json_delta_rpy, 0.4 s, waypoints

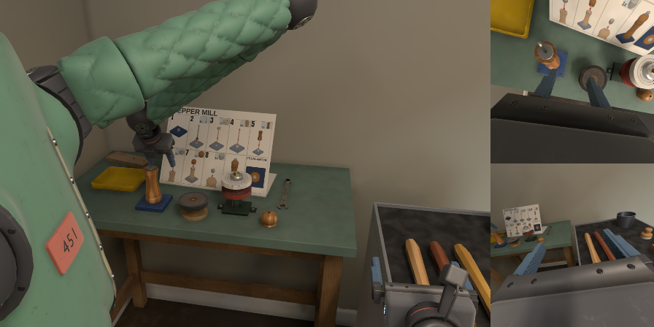R 649 15 289, 42 91 -7, 91 -41 8, 110. L 256 746 191, 19 45 -87, 92 -38 0, 57. Base. Camera 273 -435 721, 19 89 -42, 98 -21 -1

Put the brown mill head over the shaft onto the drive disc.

{"right": {"position": {"x": -0.2, "y": 0.6, "z": -0.1}, "rotation": {"roll": 0.0, "pitch": -0.1, "yaw": 0.0}}, "left": {"position": {"x": 76.1, "y": -62.5, "z": -25.6}, "rotation": {"roll": -0.9, "pitch": 0.1, "yaw": -4.4}, "grip": 0.56}, "base": {"forward": 0.1, "left": 0.0, "turn_left": 0.0}}
